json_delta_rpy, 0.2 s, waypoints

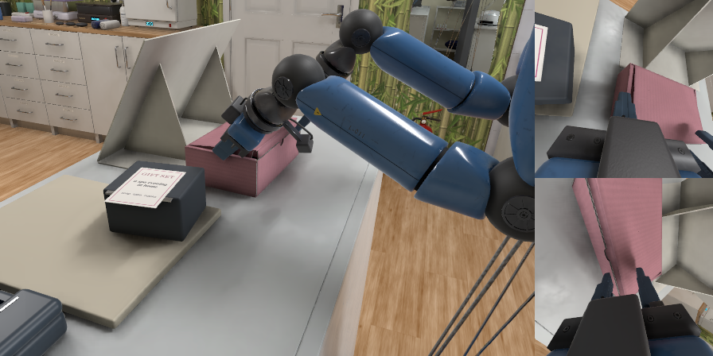R 531 58 105, 55 17 -82, 78 24 58, 44. L 538 236 88, 73 -2 -68, 28 -91 32, 0. Base. Camera 19 720 381, 58 -68 -44, -75 -66 3

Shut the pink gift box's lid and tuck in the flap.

{"right": {"position": {"x": 1.1, "y": 1.0, "z": -2.3}, "rotation": {"roll": 0.5, "pitch": -0.5, "yaw": -0.2}}, "left": {"position": {"x": -1.1, "y": -1.4, "z": -12.9}, "rotation": {"roll": 0.2, "pitch": 2.2, "yaw": -0.2}}, "base": {"forward": 0.1, "left": 0.1, "turn_left": 0.0}}
